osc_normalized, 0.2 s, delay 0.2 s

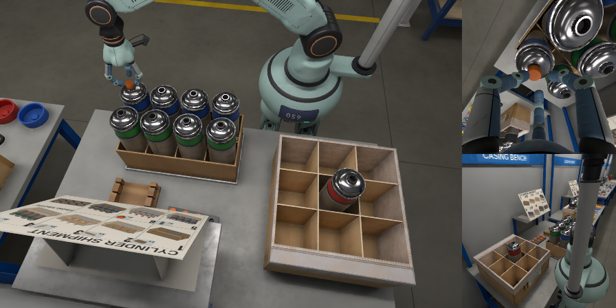R 189 -596 367, 6 -4 -100, 97 24 5, 36, tips 0 -26 146, 22 13 146, -23 13 146. Base. Camera 792 -156 1083, -47 -7 -88, -16 99 0

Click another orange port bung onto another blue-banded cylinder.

[0.251, 0.211, 0.006, 0.000, 0.000, 0.000, 0.45, 0.000, 0.000, 0.000, 0.000, 0.000, 0.000, 0.000, 0.000, 0.000, 0.000, 0.000, 0.000]
